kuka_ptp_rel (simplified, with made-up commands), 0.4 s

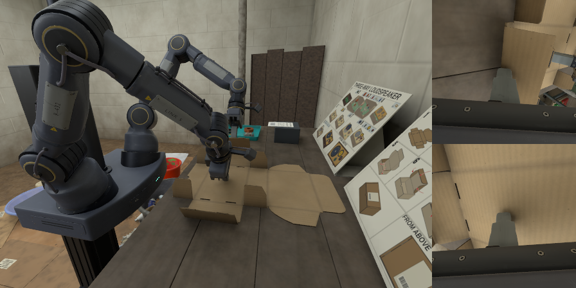R joints -8 39 9 102 7 36 10, 458 6 875, 0 51 -86, 0 -86 -51, 0. L joints 21 25 18 100 7 57 -7, 457 171 932, 1 -55 -84, 1 -84 55, 0. Torso joints 461. Base. Camera 582 -580 1219, -23 90 -36, 97 24 -3

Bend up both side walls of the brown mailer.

R: PTP_REL {A1 -0.05, A2 0.01, A3 -0.02, A4 -0.03, A5 -0.01, A6 0.02, A7 0.05}
R: GRIP(1.2)
L: PTP_REL {A1 -24.28, A2 2.41, A3 -5.76, A4 -1.86, A5 -19.56, A6 0.97, A7 29.82}
